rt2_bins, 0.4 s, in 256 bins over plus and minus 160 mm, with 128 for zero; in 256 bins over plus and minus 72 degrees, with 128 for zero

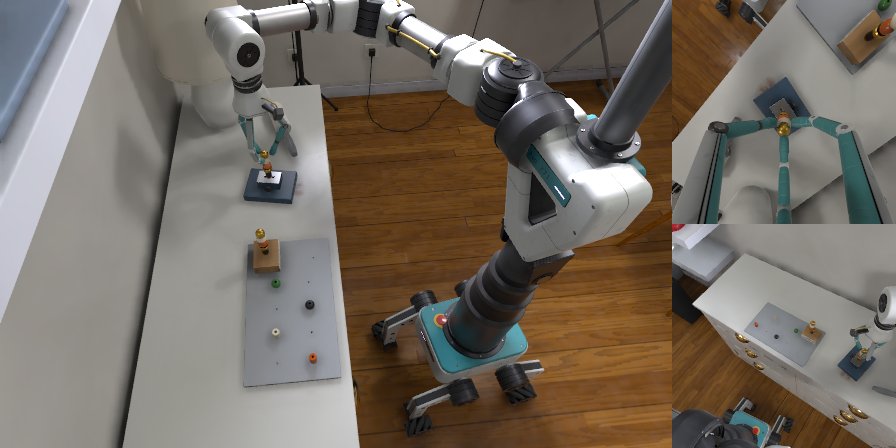R 524 -405 937, -1 0 -100, 100 8 0, 26, tips 0 -19 199, 17 10 199, -17 10 199. Camera 533 337 1689, -14 -54 -83, -96 26 -1

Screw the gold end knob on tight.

0 128 128 128 128 128 111 252 128 132 128 125 126 128 132 125 128
